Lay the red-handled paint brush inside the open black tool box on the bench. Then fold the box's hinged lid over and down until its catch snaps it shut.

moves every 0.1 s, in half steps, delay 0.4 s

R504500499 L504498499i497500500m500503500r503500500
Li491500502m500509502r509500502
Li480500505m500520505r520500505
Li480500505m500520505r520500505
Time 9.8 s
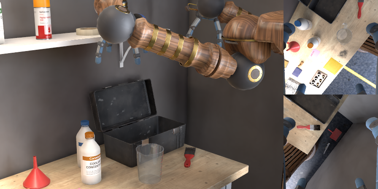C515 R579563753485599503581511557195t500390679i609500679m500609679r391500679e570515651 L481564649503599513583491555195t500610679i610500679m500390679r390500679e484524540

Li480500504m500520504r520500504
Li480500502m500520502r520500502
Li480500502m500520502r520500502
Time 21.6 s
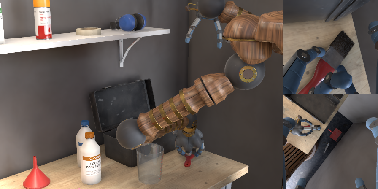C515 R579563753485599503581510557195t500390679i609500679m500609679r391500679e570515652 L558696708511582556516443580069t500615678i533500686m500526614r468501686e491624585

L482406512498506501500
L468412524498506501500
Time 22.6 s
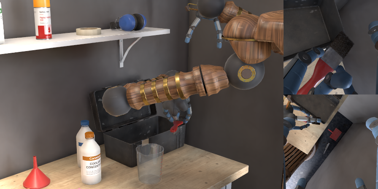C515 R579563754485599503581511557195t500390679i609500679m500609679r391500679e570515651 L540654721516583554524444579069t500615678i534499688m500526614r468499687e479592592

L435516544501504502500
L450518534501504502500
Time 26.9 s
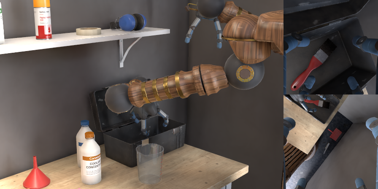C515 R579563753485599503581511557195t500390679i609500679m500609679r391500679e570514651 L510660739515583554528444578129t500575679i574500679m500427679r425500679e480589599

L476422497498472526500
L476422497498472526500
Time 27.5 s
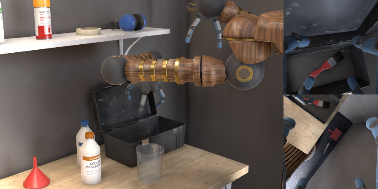C515 R579563753485599503581510557195t500390679i609500679m500609679r391500679e570515651 L501635737480584551518452586130t500575679i575500679m500426679r425500679e479568604

L497492499499496506500
L502500499
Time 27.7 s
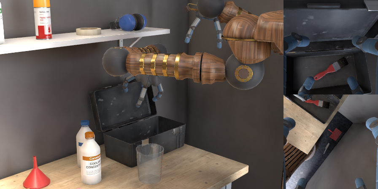C515 R579563753485599503581510557195t500390679i609500679m500609679r391500679e570515651 L498626737467582548514454588130t500575679i575500679m500426679r425500679e480561608

hold
hold
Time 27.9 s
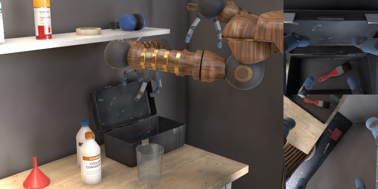C515 R579563754485599503581510557195t500390679i609500679m500609679r391500679e570515651 L495620737458579545510455589130t500575679i575500679m500426679r425500679e482556611

hold
L482502524
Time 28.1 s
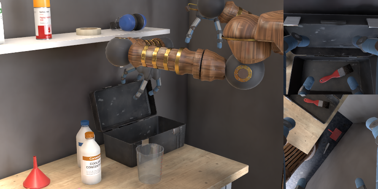C515 R579563754485599503581511557195t500390679i609500679m500609679r391500679e570515651 L495618737456578544510456589130t500575679i575500679m500426679r425500679e482555612

L460504549501502502500
L444508564502502503500
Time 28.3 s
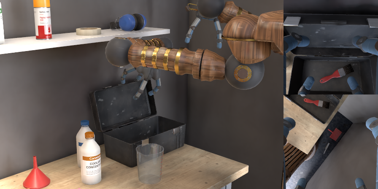C515 R579563754485599503581511557195t500390679i609500679m500609679r391500679e570515651 L495619736456578544510456589130t500575679i575500679m500426679r425500679e482555612

L434510574505502504500
L434518574505502504500
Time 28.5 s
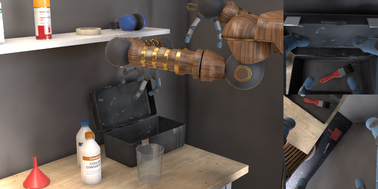C515 R579563753485599503581511557195t500390679i609500679m500609679r391500679e570514651 L494619737456578544510456589130t500575679i575500679m500426679r425500679e483555613

L441528566505502504500
L461548546
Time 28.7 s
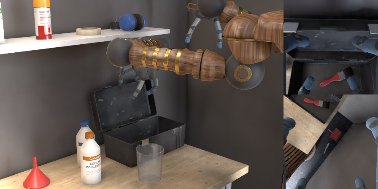C515 R579563753485599503581511557195t500390679i609500679m500609679r391500679e570514651 L490619742456578544510456589130t500575679i575500679m500426679r425500679e483556614

L483560521
L506548494
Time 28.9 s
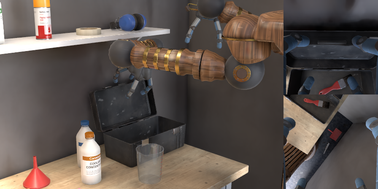C515 R579564754485599503581510557195t500390679i609500679m500609679r391500679e570515651 L480621752455577545512455589130t500575679i575500679m500426679r425500679e486559621

L521528474501500502500
L541508460501500502500
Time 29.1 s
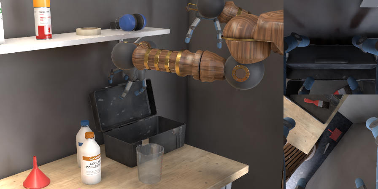C515 R579564754485599503581510557195t500390679i609500679m500609679r391500679e570514651 L474625759455576546512454588130t500575679i575500679m500426679r425500679e488563625

L558496446t500497500i497498500m500503500r503500500
L564488437499502503500t500489500i487499499m500513499r513500499
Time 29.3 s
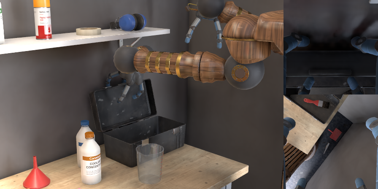C515 R579563754485599503581511557195t500390679i609500679m500609679r391500679e570514651 L474631761455576547513454588127t500572679i574500679m500426679r425500679e489565625

L568494432t500481499i477499497m500523497r523500497
L568504432498502504500t500477498i473499496m500526496r526500496
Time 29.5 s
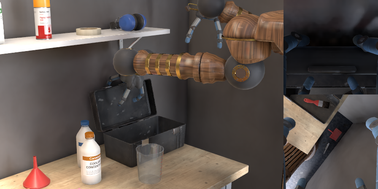C515 R579563754485599503581511557195t500390679i609500679m500609679r391500679e570514651 L475633758454575547513453587134t500579679i576502679m500426679r425500679e488566623

L566510436498500504500t500488499i488500499m500510499r510500499
L564508437499500503500t500509501i516500502m500482502r482500502
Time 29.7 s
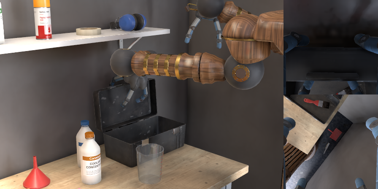C515 R579564754485599503581511557195t500390679i609500679m500609679r391500679e570514651 L480632753454574548513452587135t500581679i576501679m500426679r425500679e485565619

L566512436502500503500t500515502i524500503m500475503r476500503
L564524437503500505500i519500502r480500502
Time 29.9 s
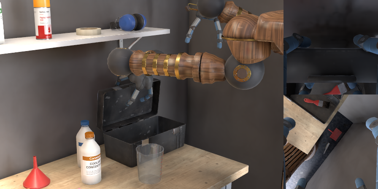C515 R579563753485599503581511557195t500390679i609500679m500609679r391500679e570514651 L487630746454573549514451586118t500574679i566500678m500437678r436500678e483564615

L560538442503500505500
L550558452503498505500m500496500r496500500e503538501
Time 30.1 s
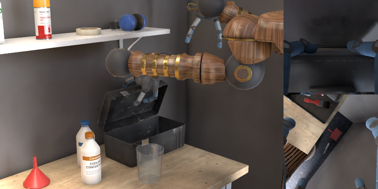C515 R579563753485599503581511557195t500390679i609500679m500609679r391500679e570515651 L494631739452573550515451586090t500560677i552500676m500450676r450500676e482565611

L541572460502498503500e505546504
L538570467e505546504
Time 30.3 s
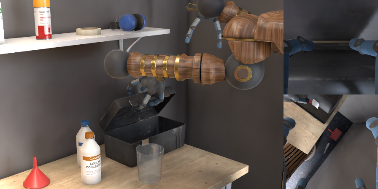C515 R579564754485599503581511557195t500390679i609500679m500609679r391500679e570515651 L501633732452571551515450585117t500570679i566500679m500434679r433500679e481566609

L536560468496500498500m501499500r500501500e504538502
L535538466491500494500m501500500
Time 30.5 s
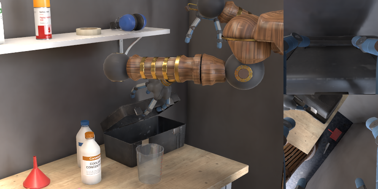C515 R579563753485599503581511557195t500390679i609500679m500609679r391500679e570514651 L507637725450569552517449584129t500575679i574500679m500426679r426500679e480569607

L539522464489500491500
L539512464490500490500m501502500r501502500
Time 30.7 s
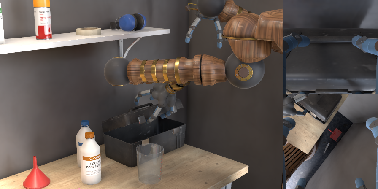C515 R579563753485599503581511557195t500390679i609500679m500609679r391500679e570514651 L511645721449568553517448583131t500575679i574500679m499424679r424499679e481574608

L535510466490500490500r502501500
L525518473489500491500
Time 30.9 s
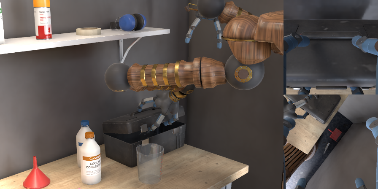C515 R579564754485599503581511557195t500390679i609500679m500609679r391500679e570515651 L515652717449568552517448584132t500575679i574500679m499424679r423499679e481578608

L518526483490500492500m500501500r501499500
L510528493
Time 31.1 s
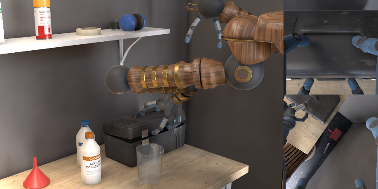C515 R579563754485599503581511557195t500390679i609500679m500609679r391500679e570515651 L519655713452572550515451586132t500575679i574500679m500423679r423500679e481580608

L505528497
L503534498i497497500
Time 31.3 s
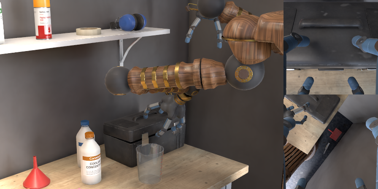C515 R579563753485599503581511557195t500390679i609500679m500609679r391500679e570515651 L523657709455576547513454588131t500575679i574500679m500424679r424501679e481582607

L503538501t500497500i495495501
L501530502
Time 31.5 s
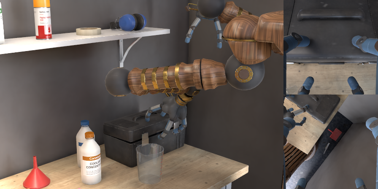C515 R579563753485599503581511557195t500390679i609500679m500609679r391500679e570515651 L525660707457578544512456589131t500575679i577502679m500425679r425500679e482583607

Lt500495500i492493501
Li490492501
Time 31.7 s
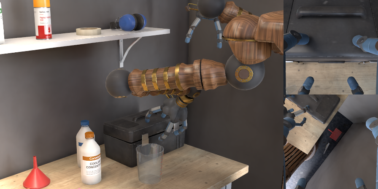C515 R579563753485599503581511557195t500390679i609500679m500609679r391500679e570515651 L525661707456578545512455589133t500577679i578504678m500425679r425500679e482584607

Lt500493500i488492501
L502520503t500492500i487491501
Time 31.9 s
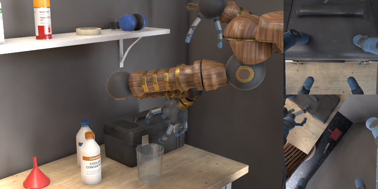C515 R579563753485599503581511557195t500390679i609500679m500609679r391500679e570515651 L525663707455576546512454588134t500578679i580505678m500425679r425500679e482586607

L503498501i486490501
L504472499t500491501i485489501
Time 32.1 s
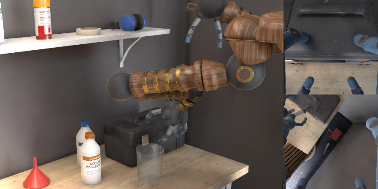C515 R579563753485599503581510557195t500390679i609500679m500609679r391500679e570515651 L525663707454576547512453587135t500579678i581506678m500425679r425500679e482586607

L507444496i485490500
L512424492t500500501i492495500e492450498
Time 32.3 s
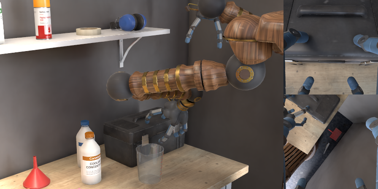C515 R579563753485599503581510557195t500390679i609500679m500609679r391500679e570515652 L525663707454575547512453587134t500578678i581505678m500425679r425500679e482586607

L518416483t500504500i504504500
L523412477t500505500i508506500
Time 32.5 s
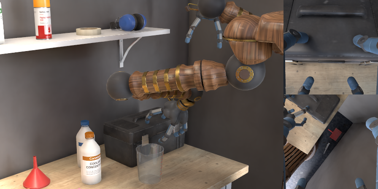C515 R579564753485599503581511557195t500390679i609500679m500609679r391500679e570515652 L525662707455576547512454588132t500576678i579503679m500425679r425500679e482585607

L528412474i508506500
L529414475
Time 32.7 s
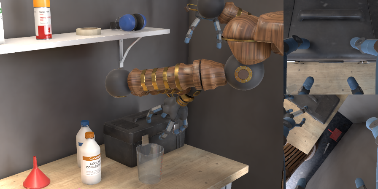C515 R578564754485599503581510557195t500390679i609500679m500609679r391500679e570515651 L525657707456578545512456589125t500570679i568494679m500425679r425500679e481582607

L526426478
L522442483
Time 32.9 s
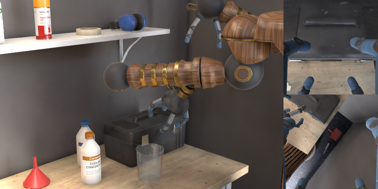C515 R579563754485599503581511557195t500390679i609500679m500609679r391500679e570514651 L527648705457579545512456589127t500571679i567494679m500425679r425500679e480576607

L513466491
hold
